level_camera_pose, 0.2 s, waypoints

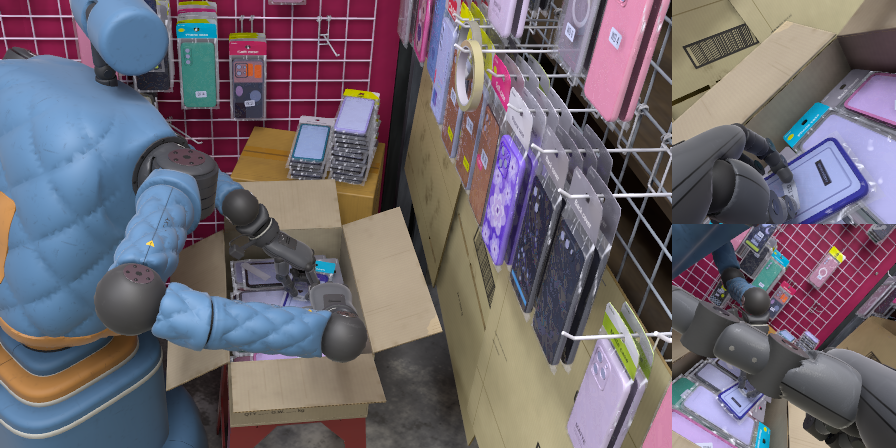R 28 949 982, -2 93 38, -6 -38 92, 44, tips 125 10 37, 28 100 125, 6 41 65, -13 37 59. L -20 1101 1231, 5 100 -2, -100 5 7, 0, tips 17 -44 123, 26 -74 123, 6 -44 73, -13 -41 65. Camera 1684, 3 60 80, 100 -6 0
R507737496498593538494462592044t500500500i500500500m500500500r500500500 L495775558505600498400505507000t500500500i500500500m500500500r500500500

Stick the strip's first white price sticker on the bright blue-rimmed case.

Rt501500500 L495776558505600499400505507013t498512501i501491501m500500499r500500499
